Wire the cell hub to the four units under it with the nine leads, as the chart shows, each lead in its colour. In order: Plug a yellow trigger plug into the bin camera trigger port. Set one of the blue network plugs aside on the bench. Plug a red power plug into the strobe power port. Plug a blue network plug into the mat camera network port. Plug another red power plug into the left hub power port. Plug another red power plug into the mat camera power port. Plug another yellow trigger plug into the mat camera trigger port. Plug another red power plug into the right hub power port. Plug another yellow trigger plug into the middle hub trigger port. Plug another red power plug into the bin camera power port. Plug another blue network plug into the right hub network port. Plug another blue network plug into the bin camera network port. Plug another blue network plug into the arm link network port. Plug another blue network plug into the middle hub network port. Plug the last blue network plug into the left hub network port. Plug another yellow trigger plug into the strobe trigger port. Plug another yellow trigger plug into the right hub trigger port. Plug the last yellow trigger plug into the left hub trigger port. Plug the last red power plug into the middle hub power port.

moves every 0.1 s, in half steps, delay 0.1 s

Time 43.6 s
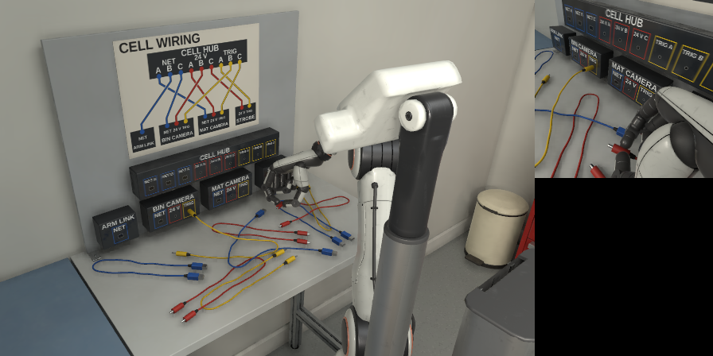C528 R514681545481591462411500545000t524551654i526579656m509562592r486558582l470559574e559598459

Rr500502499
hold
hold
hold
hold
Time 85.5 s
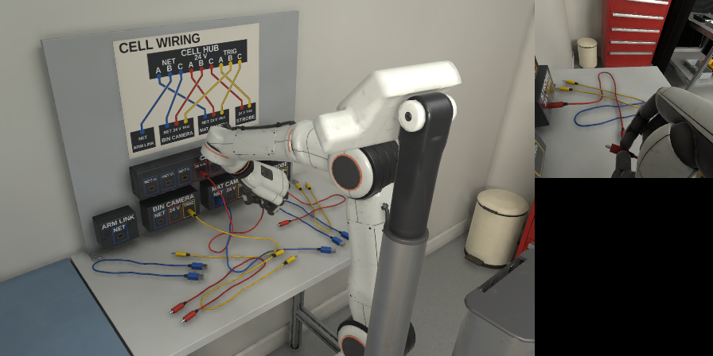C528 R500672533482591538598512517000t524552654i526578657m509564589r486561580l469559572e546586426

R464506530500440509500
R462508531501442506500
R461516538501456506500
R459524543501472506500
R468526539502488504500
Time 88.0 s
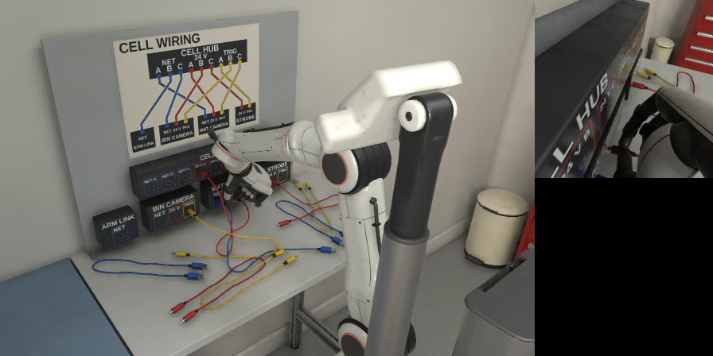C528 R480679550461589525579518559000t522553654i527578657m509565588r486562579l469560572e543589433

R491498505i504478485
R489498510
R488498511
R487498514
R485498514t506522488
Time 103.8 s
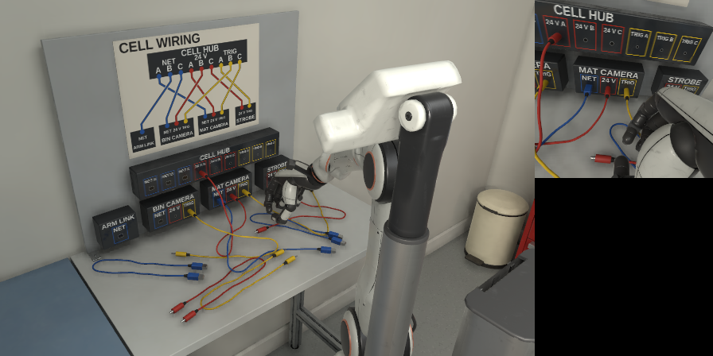C528 R508683531460591485465500594009t524545655i525588657m509562605r486557594l470556584e558585418

R501502497
hold
R494506496
R476520492
R465532489
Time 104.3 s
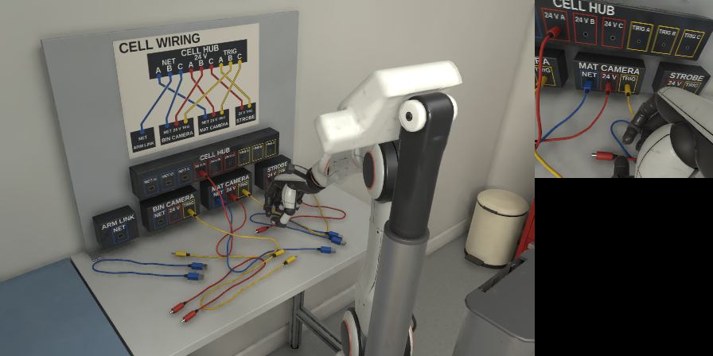C528 R506685531460591485465500594009t524545655i525588657m509562605r486557594l470556584e558585418

R475534490
R488528495
R496520497
R501514497
hold
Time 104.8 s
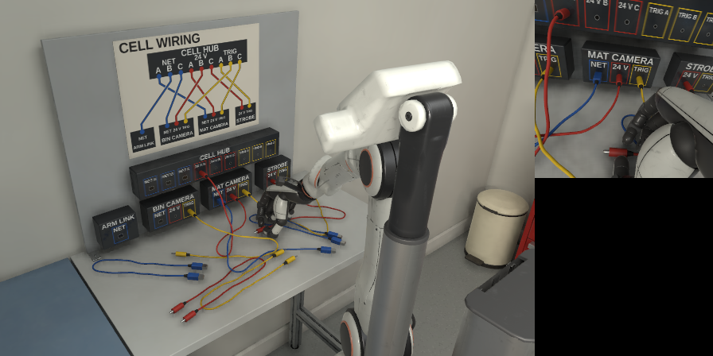C528 R502692529460591485465500594009t524545655i525588656m509562605r486557594l470556584e558585421

hold
R499502498
R496500497
R496502497
R498504496
hold
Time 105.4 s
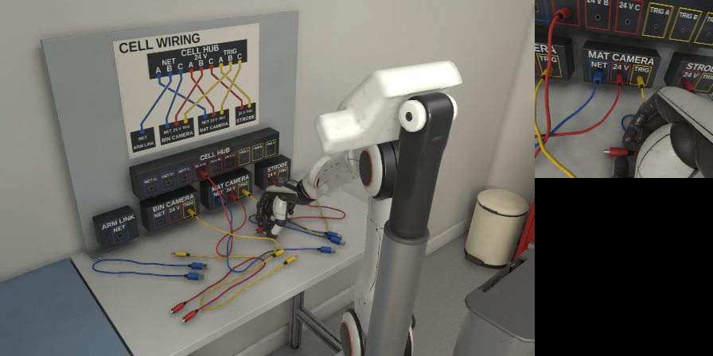C528 R501692529460591485465500594008t524545654i525588656m509562605r486557594l470556584e558585421

hold
Rt500504500i500495500
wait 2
Rt500503500i501495500
hold
Rt500502500i501495500
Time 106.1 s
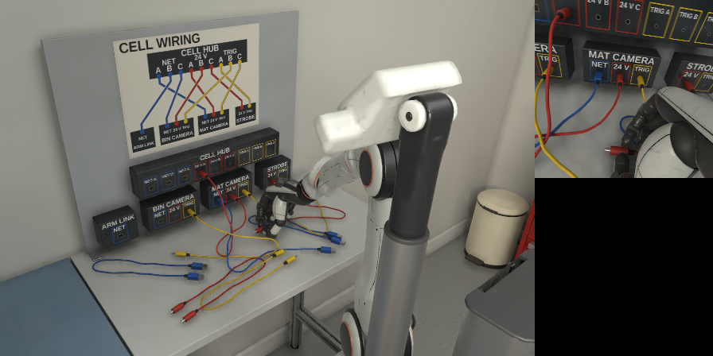C528 R501692529460591485465500594001t525550654i526582656m509562605r486557594l470556584e557585421

Rt500499500i500499500
Rt500503499i500497498m500500498r500500498l500500499
Rt500506497i501493496m500499495r500500496l501500496
Rt500509497i501491496r500500496
R502498499m500500495r500500496l501501496
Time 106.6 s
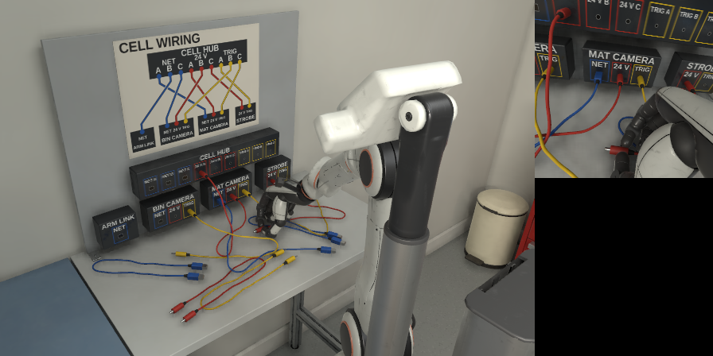C528 R501692529460591485465500594000t525551654i526580656m509562603r486557592l470556583e557585421

R502492499m500500495r500500496l501501496
R500480500i501494498r500501496
R500470500t501505498i501496499m500500496r500501496l500501497
R500462500t500504498i500497499m500500496r500501496l500501497
R500454500m500500496r500501496l500501497
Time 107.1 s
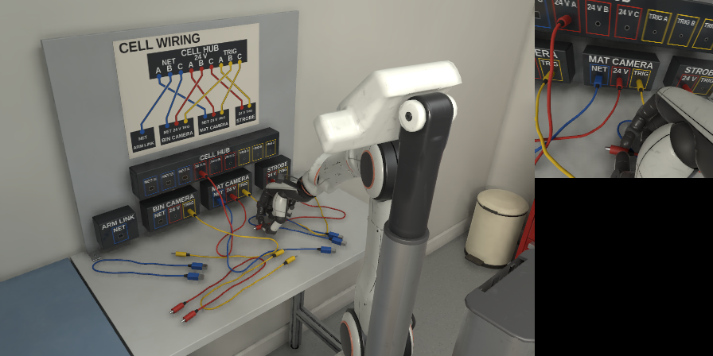C528 R501688529460591485465500594000t525551655i526579656m509561595r486558585l470558577e558585418

R500460500m500501496l500501497
R502480499t501505498i501495498r499501497
Rt501506497i501494497m500502498r499502498l500501498
Rt501504498i501496498m500502498
Rt500504498m500501499r500502499
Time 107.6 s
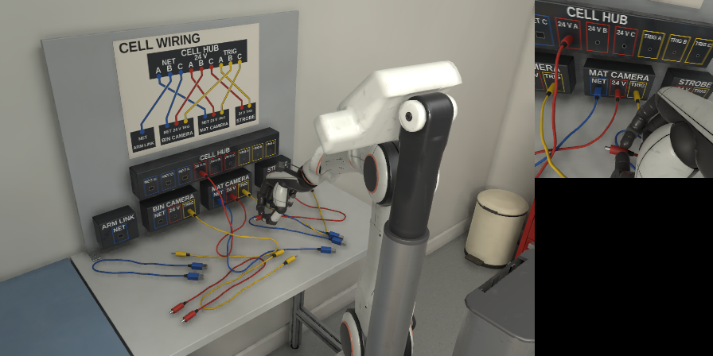C528 R501682529460591485465500594000t525551655i526579656m509563591r486559581l469559573e558585416

hold
Rm500500501l501500501
R499498498
hold
R500500500
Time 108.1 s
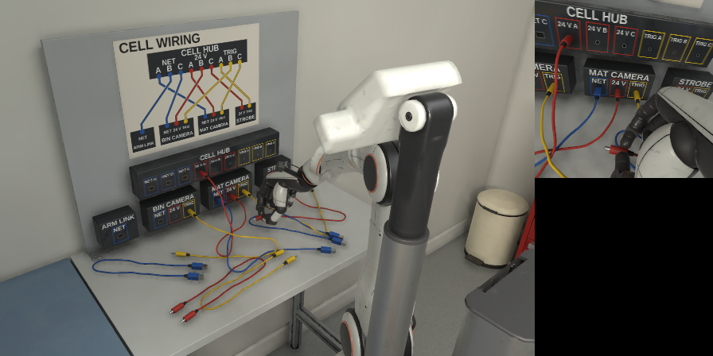C528 R501682529460591485465500594000t525551654i526579656m509564590r486561580l469559573e558585416

R500500500
hold
hold
R478506453500496500500t500505498r500500501l500499501
R456512410500494500500t500509496i501492496m500499501
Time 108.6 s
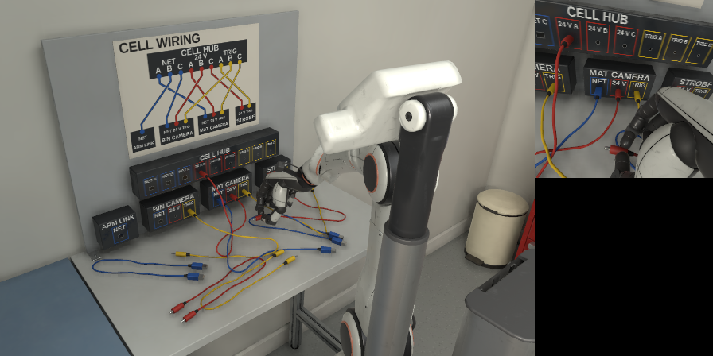C528 R501682528460591485465500594000t525551654i526579656m509564590r486561580l469559573e559585414

R451506404502504499500t501513494i502488494
R460492426500516500500t502516492i503486492m500500499r499500499l501500499
R476482467500522500500t502517491i503484491r499501498
R493478504499526498500t502520490i503483490
R498476519497526499500t503522489i504481489l500501499
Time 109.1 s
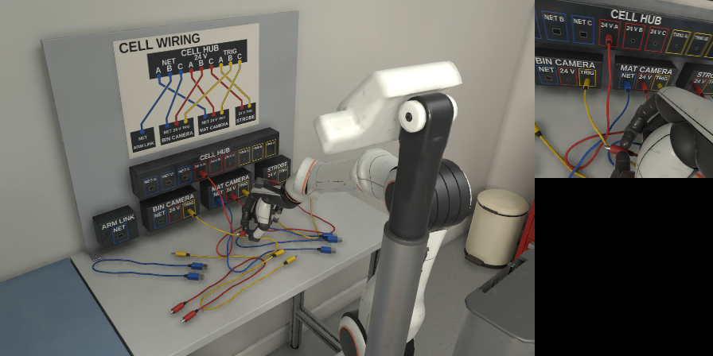C528 R490681511459591491476499597000t525552654i526578656m509564590r485561580l469559573e565586397

R499474521498528501500t503523488i504480488
R499472521500528500500t503523487i503479487
R499472521499528498500t503523487
R499474521499528498500
R498474521501530497500
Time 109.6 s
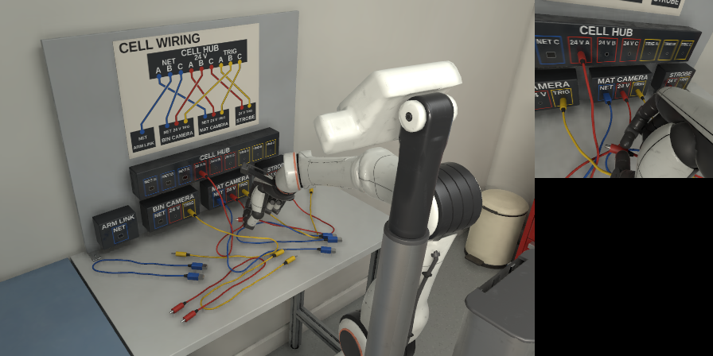C528 R490675516458591499500501600000t525553655i526578656m509564589r485561580l468560572e567586397

R497470524501534497500
R499464528499540498500
R499460532499544498500
R497456538501550497500
R496450540501554497500
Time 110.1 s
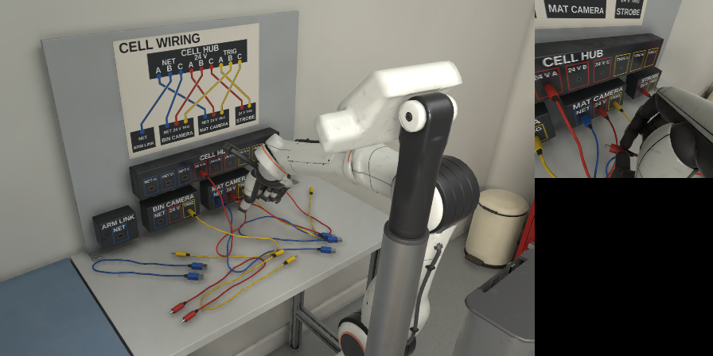C528 R489664525461591515538501593000t525553655i526578656m509564589r485561580l468560572e566585404

R494448541499558498500
R494448541499560498500
R495450543499560498500
R491460543499554498500
R479486547497538499500
